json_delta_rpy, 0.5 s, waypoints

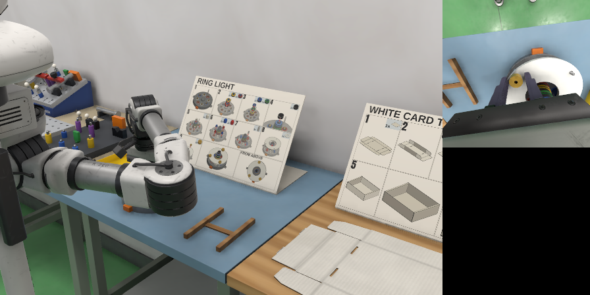R 557 -51 74, 1 0 -100, -12 99 0, 35. Base. Camera -219 -927 668, 72 58 -38, 62 -78 -2

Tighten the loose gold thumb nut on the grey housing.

{"arm": {"position": {"x": 0.0, "y": -0.1, "z": -1.0}, "rotation": {"roll": -0.1, "pitch": -0.1, "yaw": 23.9}}}
